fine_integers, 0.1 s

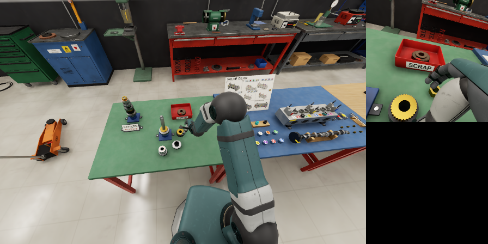R 523 346 85, -3 44 -90, 100 6 0, 78, tips 15 0 124, 21 94 125, 4 94 125. Base. Camera 12 196 842, 59 19 -79, 30 -95 0
52320,34637,8466,-19069,-20202,-4406,7833,1516,20,12417,2116,9352,12513,430,9354,12499,0,0,0

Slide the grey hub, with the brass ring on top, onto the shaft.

52485,35439,6952,-18975,-20278,-4382,7840,1504,74,12413,2152,9390,12511,430,9394,12496,11,0,-2
